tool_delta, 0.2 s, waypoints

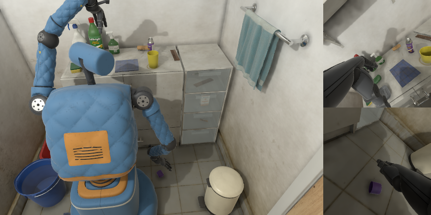R -57 1401 903, -33 94 -3, 94 33 10, 28, tips 58 103 74, 33 143 97, 6 153 102, -22 144 97. L -338 397 1140, 0 100 -5, 8 -5 -100, 96, tips 17 13 122, 29 -106 123, 6 -107 125, -18 -107 121. Camera 1501, -1 66 76, 100 2 0

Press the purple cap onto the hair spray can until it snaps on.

R494505499497496483499t500500499i500500500m500500499r500500500 L500500500
